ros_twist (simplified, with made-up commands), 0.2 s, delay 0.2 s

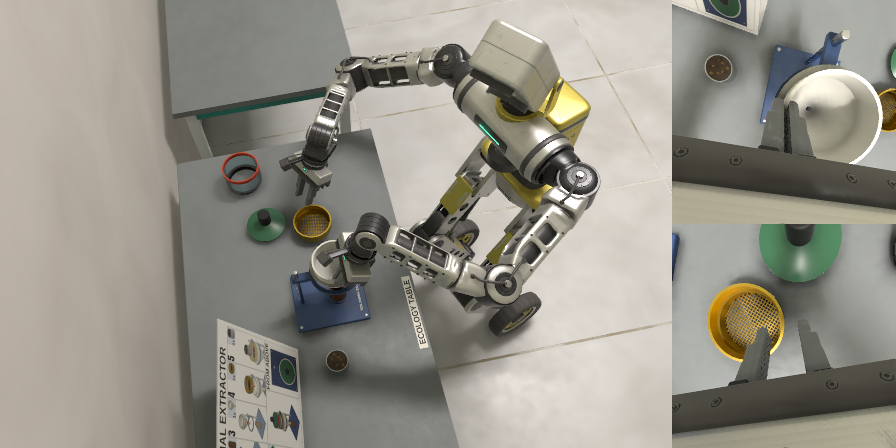R 513 -235 80, 37 7 -93, 17 -98 0, 31. L 588 85 208, 35 -13 -93, -34 -94 0, 4. Base. Camera 839 631 1482, -22 -46 -86, -86 52 -6

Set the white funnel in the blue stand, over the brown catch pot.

right_twist: {linear: {x: 0.000, y: 0.000, z: 0.000}, angular: {x: 0.00, y: 0.00, z: 0.00}}
right_gripper: {position: 0.031}
left_twist: {linear: {x: 0.007, y: -0.003, z: -0.022}, angular: {x: 0.02, y: -0.04, z: 0.00}}
left_gripper: {position: 0.000}
cmd_vel: {linear: {x: 0.000, y: 0.000}, angular: {z: 0.00}}
